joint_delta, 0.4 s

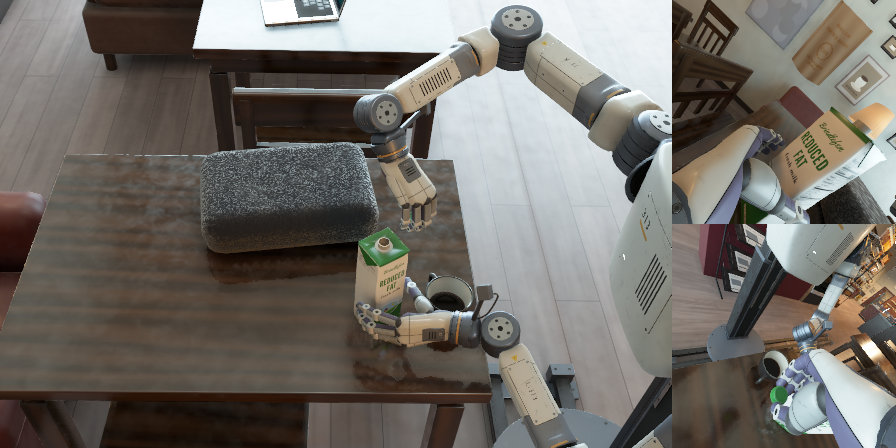R joints 99 60 -107 97 131 -85 -98, 445 -269 180, 0 0 -100, -63 78 0, 19, tips 15 29 123, 21 64 125, 3 61 125, -13 57 121, -28 60 109. L joints 19 10 -68 102 -52 -56 156, 502 -131 107, 57 -80 -16, -81 -58 0, 95, tips 15 9 124, 21 -101 125, 4 -101 125, -13 -101 121, -28 -101 104. Torso joints 652. Camera 625 701 1209, -2 -68 -74, -100 1 2

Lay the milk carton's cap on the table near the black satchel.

R441613482539461616554485t501516495i500489497m501494498r500500500l500500500 L492496501484486502512499t500499500i500499500m500500500r500499500l499499500
